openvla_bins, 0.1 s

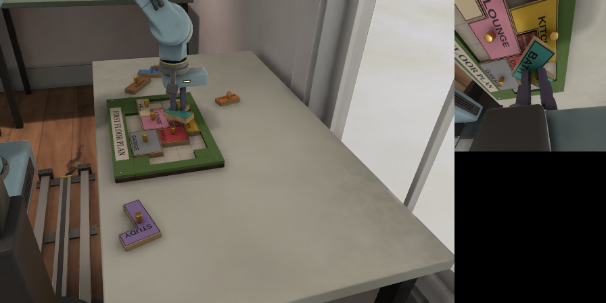R -127 -116 944, -3 82 57, 96 -14 26, 12. Base. Camera 537, 4 -82 -57

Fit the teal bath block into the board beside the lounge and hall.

126 122 136 128 116 119 1 128 128 128
